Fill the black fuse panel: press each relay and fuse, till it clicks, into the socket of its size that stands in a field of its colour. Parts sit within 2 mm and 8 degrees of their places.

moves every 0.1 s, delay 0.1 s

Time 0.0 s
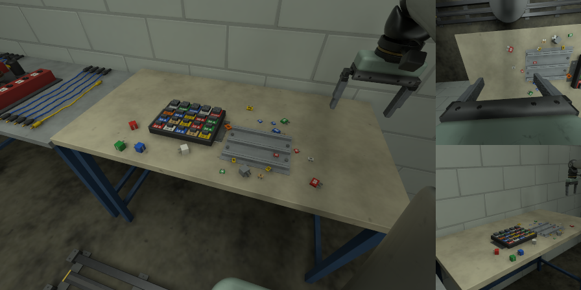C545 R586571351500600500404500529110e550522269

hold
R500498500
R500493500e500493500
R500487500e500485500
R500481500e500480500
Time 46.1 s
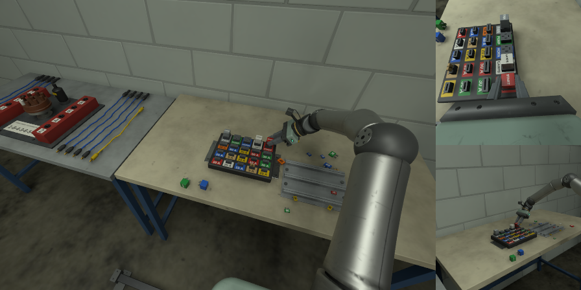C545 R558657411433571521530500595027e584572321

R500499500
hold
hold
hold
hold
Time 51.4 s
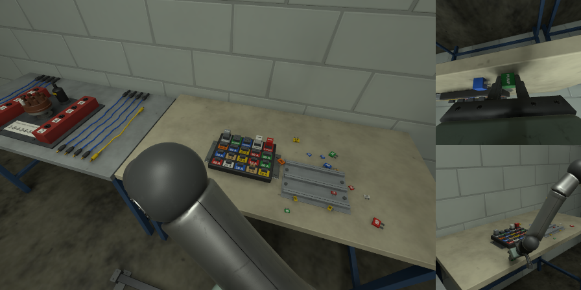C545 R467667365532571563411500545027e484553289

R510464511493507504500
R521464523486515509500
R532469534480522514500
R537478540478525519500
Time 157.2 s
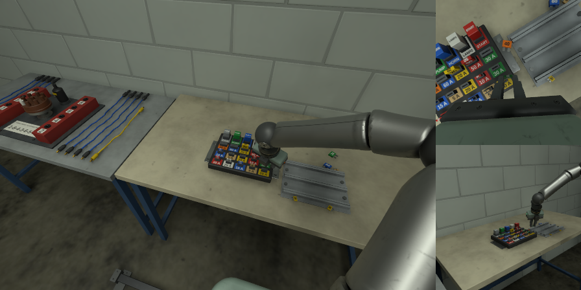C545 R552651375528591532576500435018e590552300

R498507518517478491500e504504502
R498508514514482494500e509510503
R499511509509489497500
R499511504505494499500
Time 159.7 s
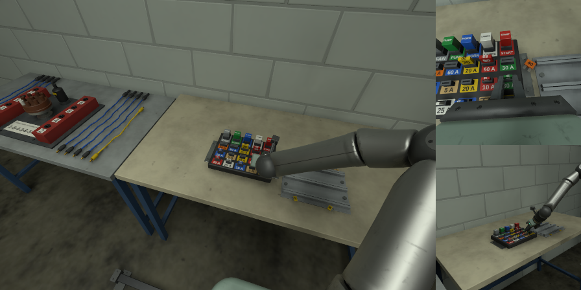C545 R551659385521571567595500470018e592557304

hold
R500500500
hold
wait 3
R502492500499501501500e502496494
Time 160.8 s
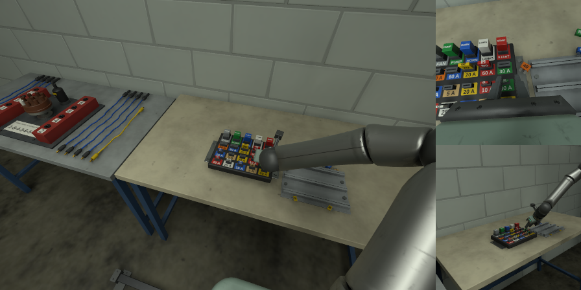C545 R555654385523574563594500466027e592553299

R561497503481515509514e519505486
R565502503481515510500e527518493
R565505503482515511500e531528499
R564508503482515512500e530536504
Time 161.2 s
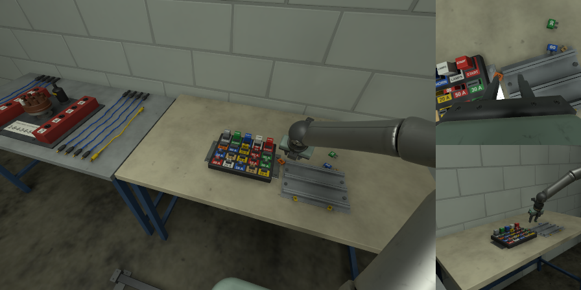C545 R581652386522590536585500447041e600554293

R563511503483515513500e526540509
R558514503486514513500e520540512
R550516503488512511500e514540514
R535518502492508507500
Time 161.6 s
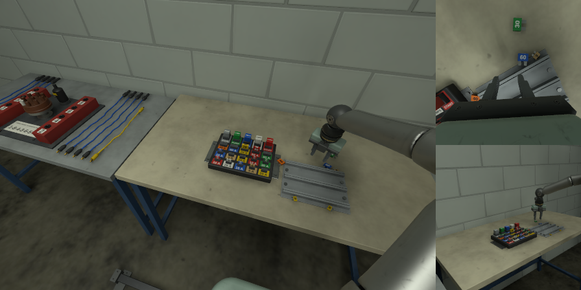C545 R608657387508599509571501429041e611571296

R521517501496505504500
R509510501
R503504501499501500500
R500500500500500500500
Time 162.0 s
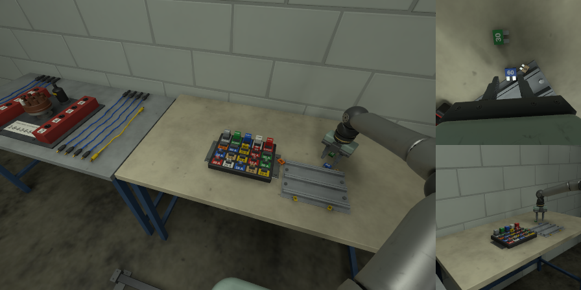C545 R619663388500600500564500424041e614582300

hold
R501500500
R503504499
R505510498500501500500
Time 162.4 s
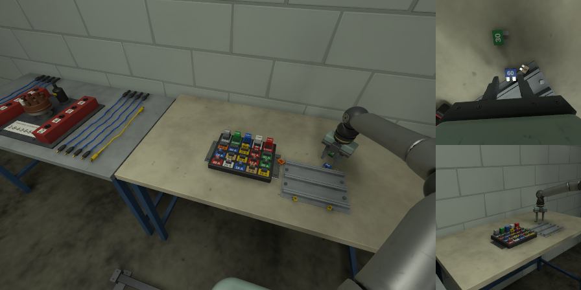C545 R619663388500600500564500424041e614582300

R504514498
R501514500
R500510500
R500505500
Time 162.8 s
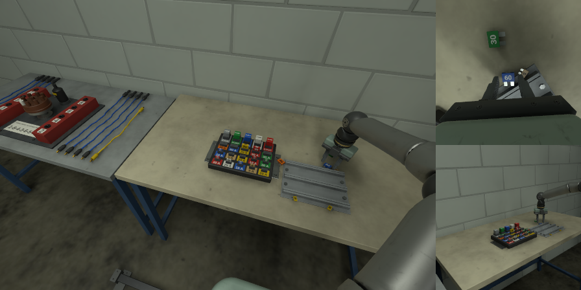C545 R620669387500600500564500423041e615585300

hold
hold
R500500500500500500460
hold
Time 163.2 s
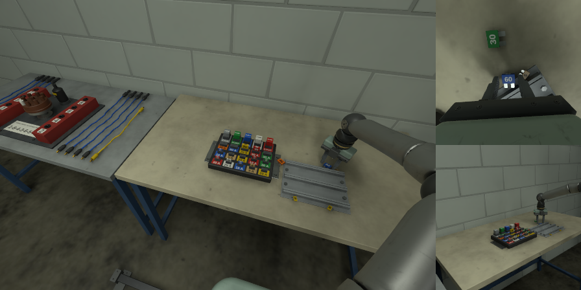C545 R620670387500600500564500423041e615585300

hold
hold
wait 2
R497495502501503499500
R493490506501508498500
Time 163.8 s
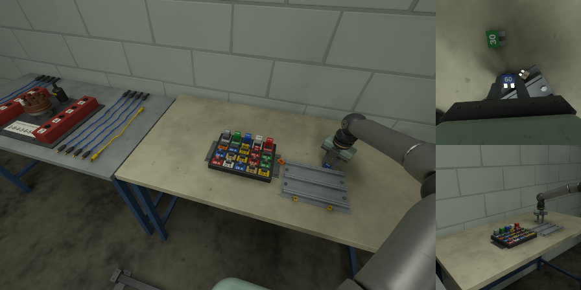C545 R620669387500600501562500422028e615584300

R484491512502517497500
R476495517503525495500
R470498522503532493500e475491523
R467501525502535493500
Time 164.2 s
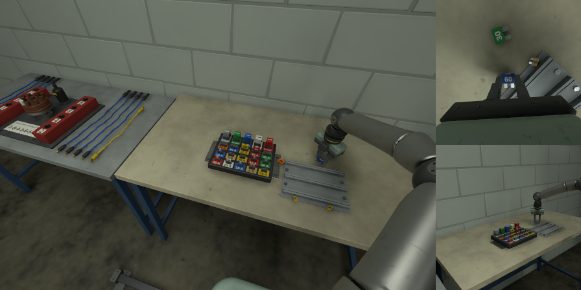C545 R612666393507600503537500407028e610580304

R471504523501532493500
R477506518501525494500
R487509511500516496500
R494509505500508499500
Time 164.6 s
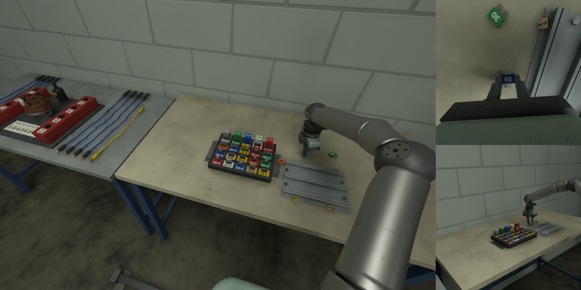C545 R600669402517598499493500400028e595581318

R498506501
hold
hold
R500502500499500500513
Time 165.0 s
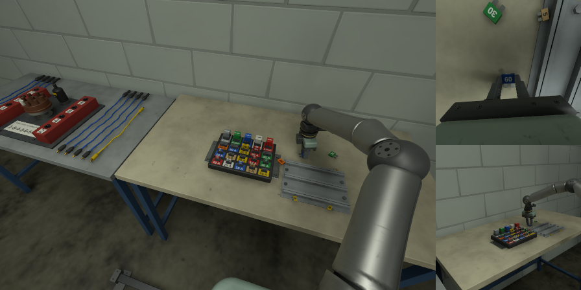C545 R600670403517599499491501400028e595581319

hold
hold
hold
hold
hold
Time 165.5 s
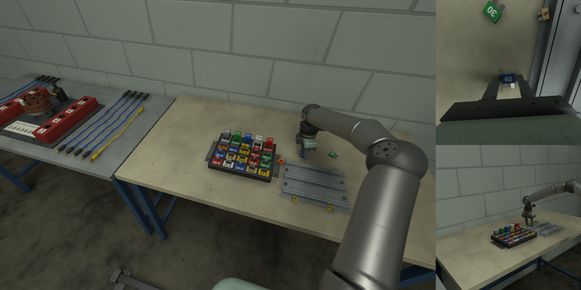C545 R600671403517598498490500400041e595582319

R500499500501500506500
R499498500502500513500
R500498500502500518500
R499498500502500521500
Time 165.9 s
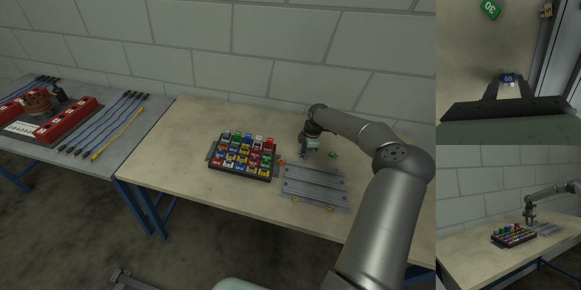C545 R600670403504600500490500400041e598583317

R500499500502500524500e523526490
R500499500502500525500
R500501500502500525500
R500501500502500525500
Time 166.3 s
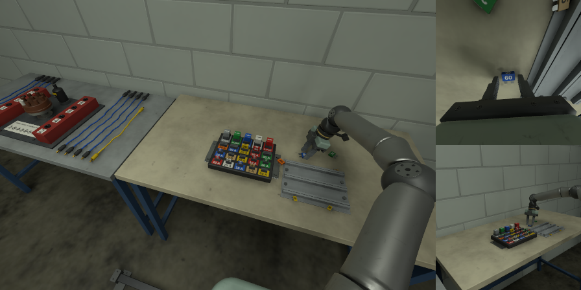C545 R599670403469595503490500400041e607594313

R500501500502500524500
R500502500502500522500
R500503500502500519500
R500503500502500516500
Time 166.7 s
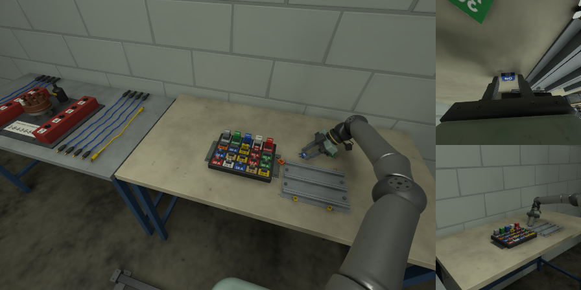C545 R600670403438578506490500400041e610608314

R499501500501500509500
R499500500500500503460
hold
hold
